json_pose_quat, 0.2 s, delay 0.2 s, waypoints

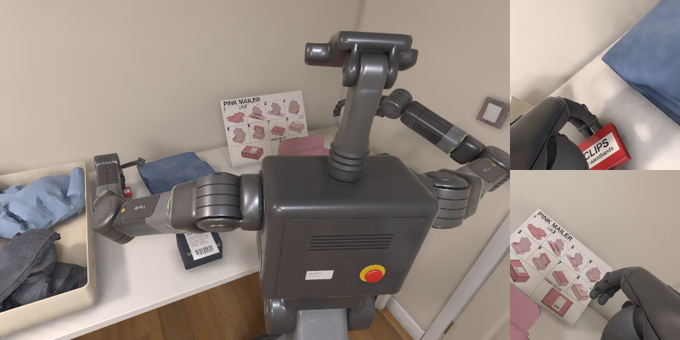R 560 -210 314, 38 18 -91, 82 38 42, 60, tips 15 9 124, 24 84 125, 7 84 125, -10 40 66, -21 39 60. L 524 619 22, 0 0 -100, -93 -35 0, 45, tips 15 -15 125, 24 -75 125, 6 -75 126, -10 -41 58, -21 -40 53. Base. Camera -438 208 791, 82 -9 -57, -7 -100 5
{"right": {"position": [0.560, -0.210, 0.314], "rotation": [0.117, 0.524, 0.824, 0.182], "gripper": 0.060, "thumb": [0.015, 0.009, 0.124], "index": [0.024, 0.084, 0.125], "middle": [0.007, 0.084, 0.125], "ring": [-0.010, 0.040, 0.066], "little": [-0.021, 0.039, 0.060]}, "left": {"position": [0.524, 0.619, 0.022], "rotation": [0.001, 0.823, -0.568, 0.001], "gripper": 0.045, "thumb": [0.015, -0.015, 0.125], "index": [0.024, -0.075, 0.125], "middle": [0.006, -0.075, 0.126], "ring": [-0.010, -0.041, 0.058], "little": [-0.021, -0.040, 0.053]}, "base": [0.000, 0.000, 0.000]}

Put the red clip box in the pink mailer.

{"right": {"position": [0.559, -0.210, 0.314], "rotation": [0.113, 0.521, 0.826, 0.184], "thumb": [0.015, 0.010, 0.124], "middle": [0.006, 0.084, 0.125]}, "left": {"position": [0.524, 0.620, 0.117], "rotation": [0.001, 0.820, -0.572, 0.002], "gripper": 0.031, "thumb": [0.016, -0.027, 0.123], "index": [0.024, -0.069, 0.124], "middle": [0.006, -0.069, 0.123], "ring": [-0.010, -0.041, 0.057], "little": [-0.021, -0.041, 0.051]}}
